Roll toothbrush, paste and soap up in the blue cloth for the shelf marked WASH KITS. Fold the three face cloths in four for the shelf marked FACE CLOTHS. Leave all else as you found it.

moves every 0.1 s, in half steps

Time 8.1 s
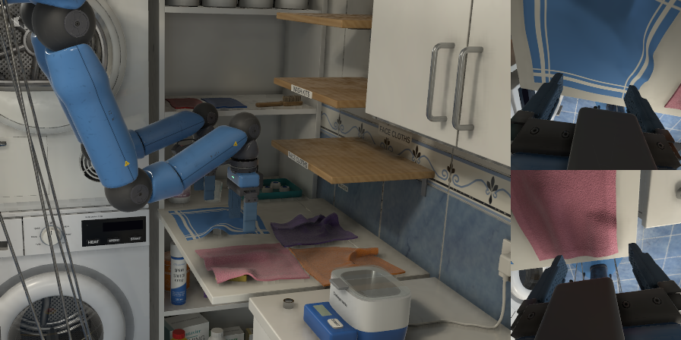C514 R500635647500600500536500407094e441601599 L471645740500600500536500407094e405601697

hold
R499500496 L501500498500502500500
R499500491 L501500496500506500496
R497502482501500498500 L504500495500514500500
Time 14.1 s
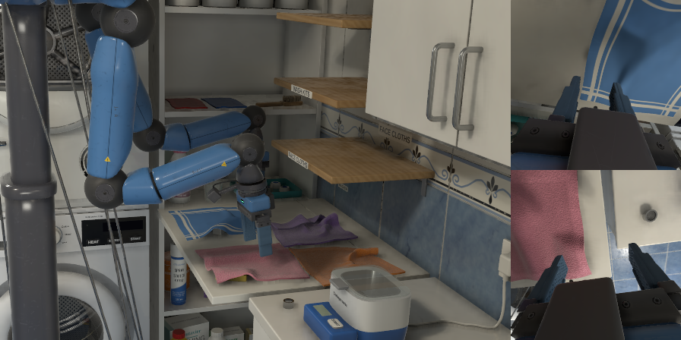C514 R510643629513599505535500406094e426606617 L505650763500600500407500464046e432600733

L512522489
L516532488
L516540490
L512544495
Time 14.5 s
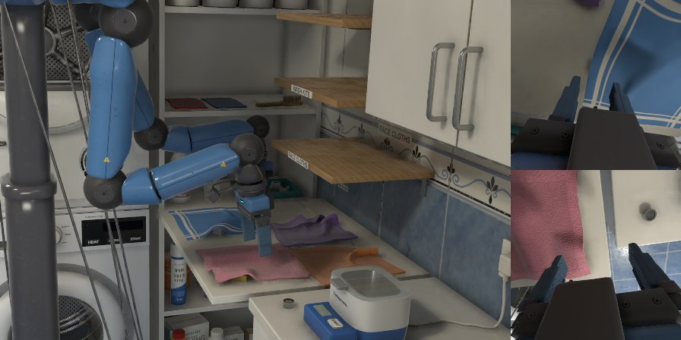C514 R510643629513599505535500406094e426606617 L508658761500600500407500464046e434599732

L505544497
L500540500
L498530499
L500518500
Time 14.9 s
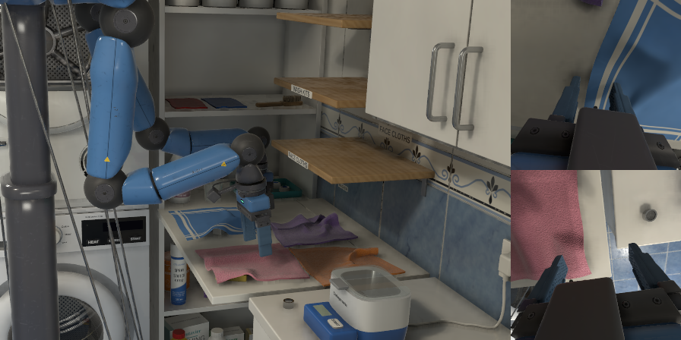C514 R510643629513599505535500406094e426606617 L509666761500600500407500464046e434599733

L500510500
hold
L500500500
hold
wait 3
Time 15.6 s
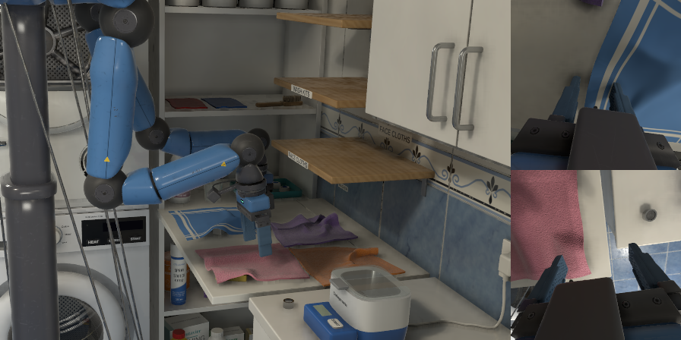C514 R510643629513599505535500406094e426606617 L509666761500600500407500464046e434599733

L499500497
hold
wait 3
L500502500
hold
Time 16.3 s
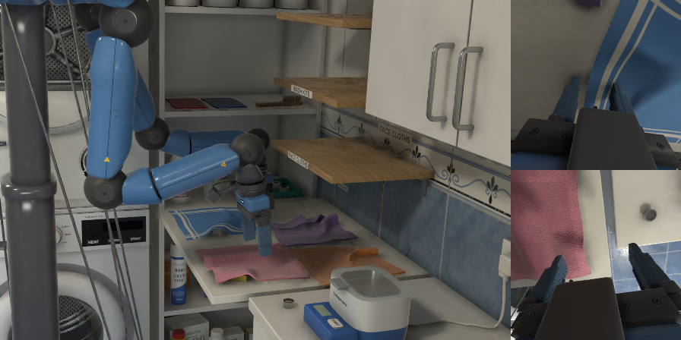C514 R510643629513599505535500406094e426606617 L509667760500600500407500464046e434599732

L500502500
L500504500
hold
L500502500
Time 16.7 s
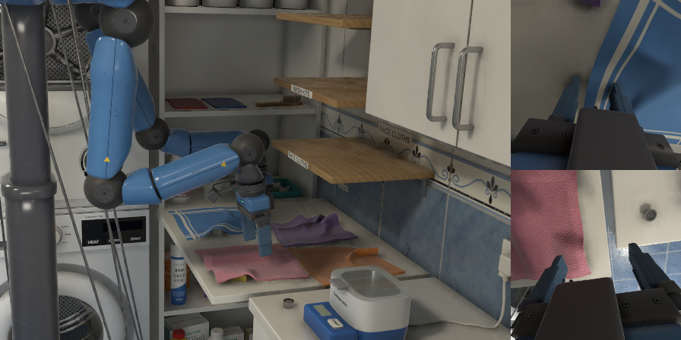C514 R510643629513599505535500406094e426606617 L509667760500600500407500464046e434599732

L500502500
L500502500
L500504500
L500506500500500500494
hold
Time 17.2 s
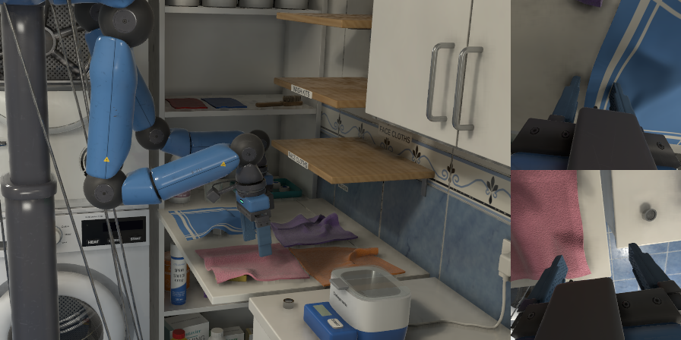C514 R510643629513599505535500406094e426606617 L509668760500600500407500464046e435599733

hold
hold
L500504500500500500494
hold
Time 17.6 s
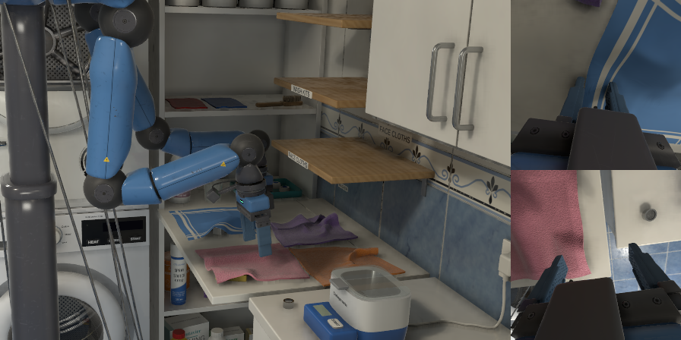C514 R510643629513599505535500406094e426606617 L509668760499600500407499464034e435599733

hold
hold
L502506501501500498494
hold
hold
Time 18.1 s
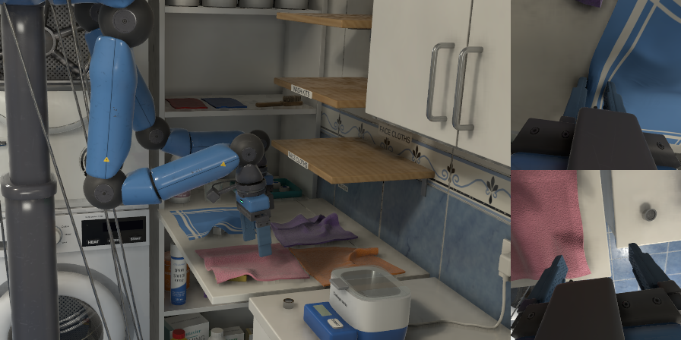C514 R510643629513599505535500406094e426606617 L509668760500600500407500464028e435599733

L499504502
L499504502500500500494
L500506500
hold
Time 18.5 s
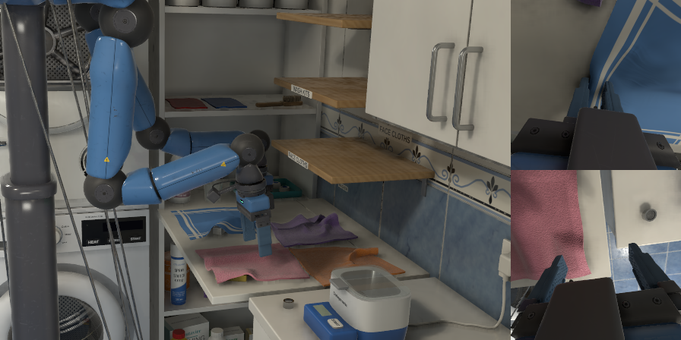C514 R510643629513599505535500406094e426606617 L509668760500600500407500464022e435599733

hold
L500504500500500500494
hold
L502506501
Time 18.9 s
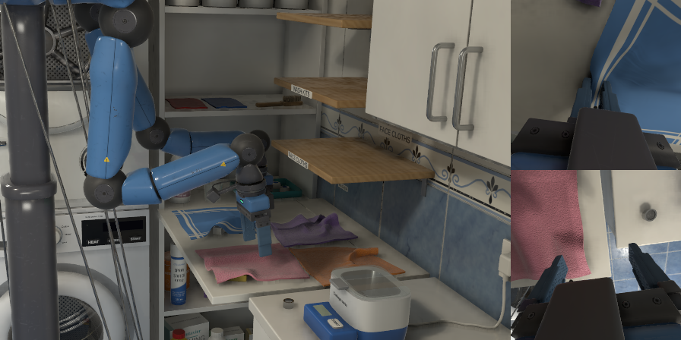C514 R510643629513599505535500406094e426606617 L509668760499600500407499464017e435599733

hold
L500506500501500498494
hold
L502504501
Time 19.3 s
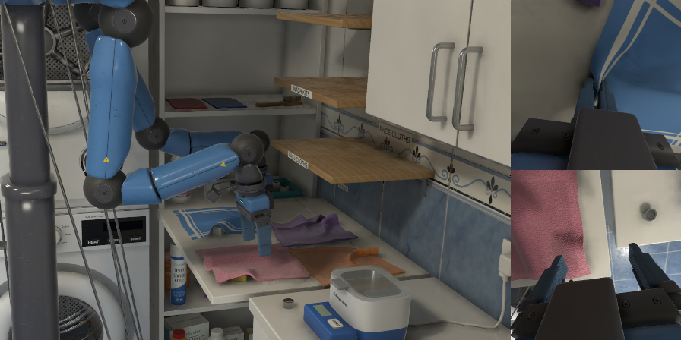C514 R510643629513599505535500406094e426606617 L509668760500600500407500464011e435599732

hold
L500506500500500500497
L500506500500500500504
hold
hold
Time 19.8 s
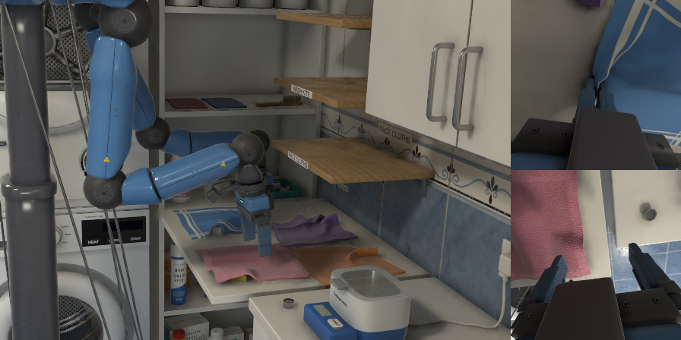C514 R510643629513599505535500406094e426606617 L509668760500600500407500464009e435599733

L500506500500500500490
hold
hold
L500504500
hold
hold
L500506500
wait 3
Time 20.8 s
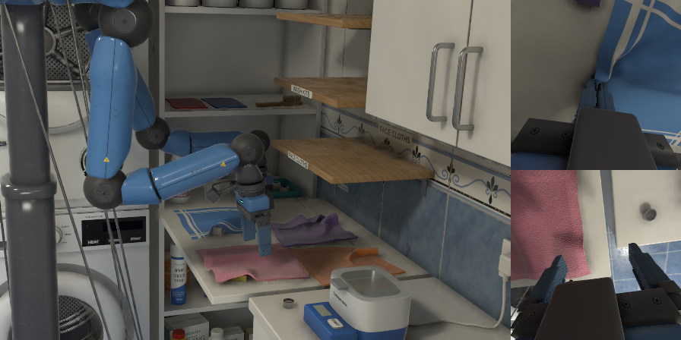C514 R510643629513599505535500406094e426606617 L509668760500600500407500464007e435599733

L501496503
L501484503501500498500
L503468505
L503456505501500496500
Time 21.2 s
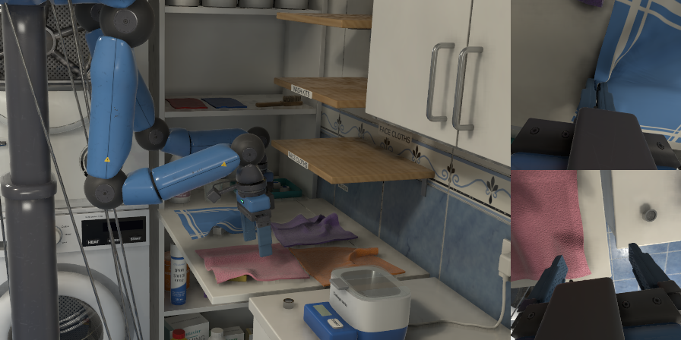C514 R510643629513599505535500406094e426606617 L509664761501600500407501464007e434599732

L506450508501500496500
L510454509501500496500
L513460512501500496500
L514470515502500494500
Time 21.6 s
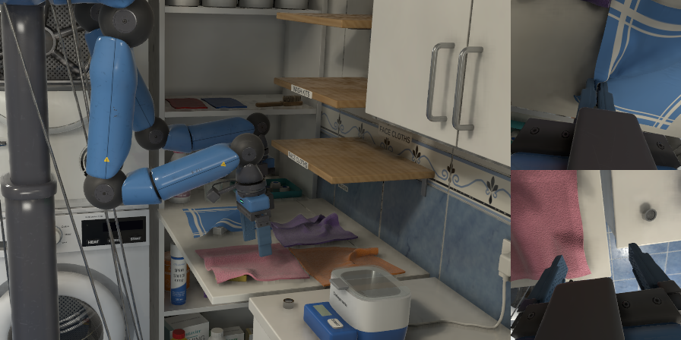C514 R510643629513599505535500406094e426606617 L511654763504600501407504465006e434599733

L521478519503500490500
L528480524507500485500
L535482528507500483500
L542486532507500483500
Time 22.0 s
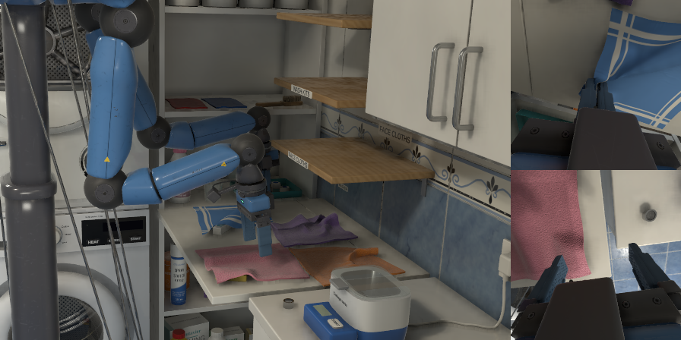C514 R510643629513599505535500406094e426606617 L516650767512599505407513465006e435598734

L548488534507500483500
L550490535507500483500
L549492530505500485500
L547496525505500485500
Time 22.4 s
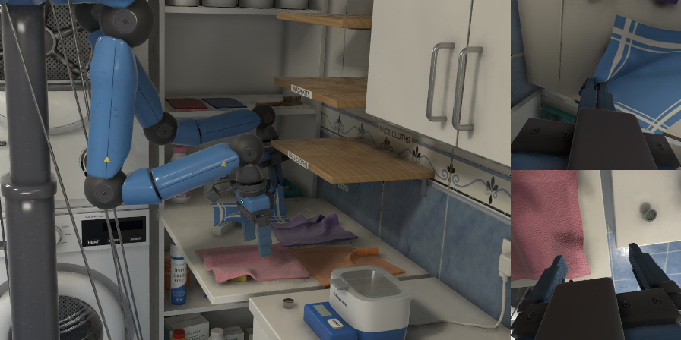C514 R510643629513599505535500406094e426606617 L528647775525596509410527466006e440596737

L548498521507500485500
L546502519507500485500
L548506519507500485500
L548512519507500485500
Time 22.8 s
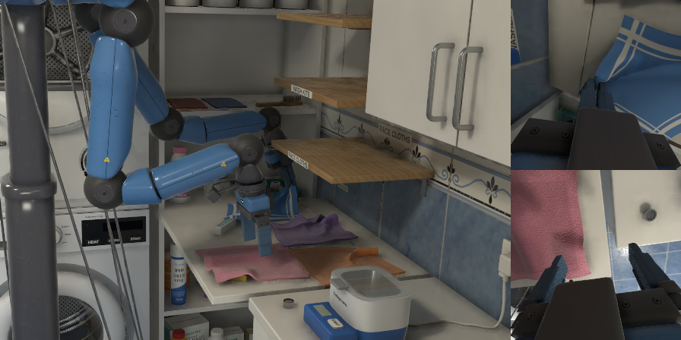C514 R510643629513599505535500406094e426606617 L537648779535593513413537467006e444593739

L548514519504500487500
L546518519504500487500
L545518518507500485500
L541518515507500485500
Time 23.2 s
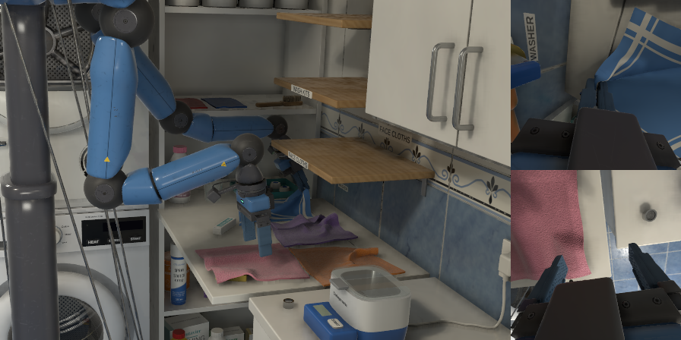C514 R510643629513599505535500406094e426606617 L549652783545588517418548469006e450588742

L538522514504500489500
L534526511503500490500
L529530509503498490500
L525532506503500490500
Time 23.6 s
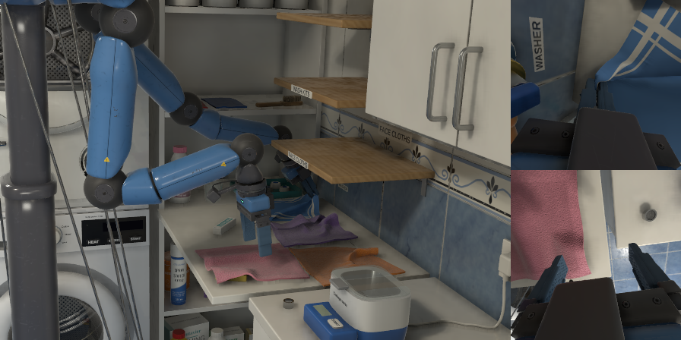C514 R510643629513599505535500406094e426606617 L556657786551584519422555471006e457582744

L518526504
L510516501503500497500
L504508501
L500502500
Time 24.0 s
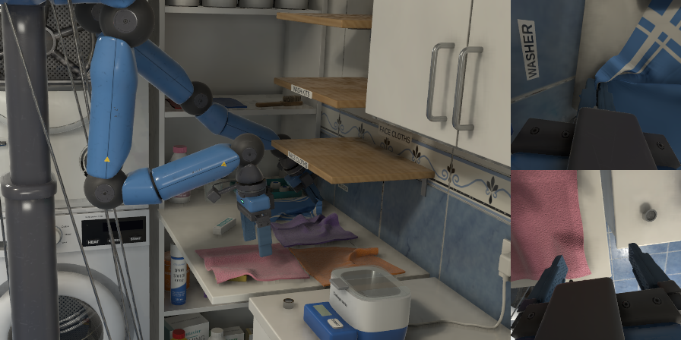C514 R510643629513599505535500406094e426606617 L560662786555581521424559472006e464575747

hold
hold
L500500500500500500507
hold
L502500501500500500510
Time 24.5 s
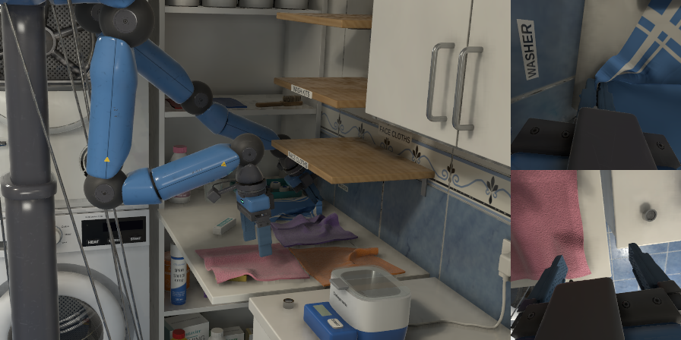C514 R510643629513599505535500406094e426606617 L560662786555581521424559472006e463575747

L502500501500500500508
L502498501500500500519
hold
hold
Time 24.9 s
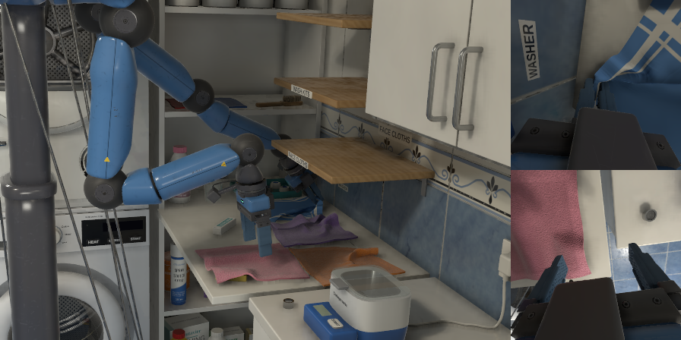C514 R510643629513599505535500406094e426606617 L560662787555581521424559472010e465573747

L500500500
hold
hold
L500498500500500500510
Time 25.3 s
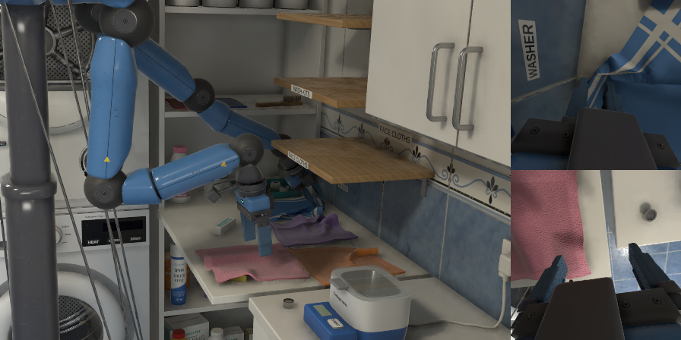C514 R510643629513599505535500406094e426606617 L560662787555581521424559472032e465573747

L498496499
L498494499500500500505
L498492499
L498494499
